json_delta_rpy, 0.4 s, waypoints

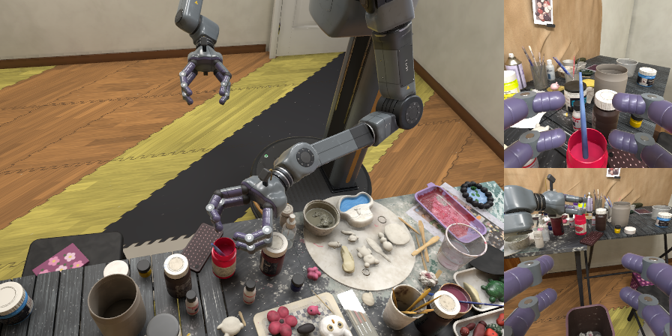R 532 181 168, 14 94 -31, 99 -15 0, 78, tips 22 -48 176, 22 49 176, -22 48 176, -22 -49 176. L 569 674 147, 81 55 -19, 56 -83 0, 46, tips 22 33 156, 22 -33 156, -22 -33 156, -22 32 156. Camera 662 1130 843, -21 -67 -72, -97 24 6

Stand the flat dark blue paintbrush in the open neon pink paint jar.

{"right": {"position": {"x": -0.2, "y": 0.1, "z": 0.1}, "grip": 0.52, "index": {"index_x": 0.0, "index_y": 0.3, "index_z": 0.0}, "middle": {"middle_x": 0.0, "middle_y": -0.4, "middle_z": 0.0}, "ring": {"ring_x": 0.0, "ring_y": -0.3, "ring_z": 0.1}}, "left": {"position": {"x": -41.6, "y": -26.7, "z": 39.9}, "rotation": {"roll": -6.7, "pitch": 10.9, "yaw": -0.1}, "thumb": {"thumb_x": 0.0, "thumb_y": 0.0, "thumb_z": 0.3}, "index": {"index_x": 0.0, "index_y": -0.1, "index_z": -0.1}, "middle": {"middle_x": 0.0, "middle_y": 0.5, "middle_z": 0.5}, "ring": {"ring_x": 0.0, "ring_y": 0.5, "ring_z": 0.5}}}
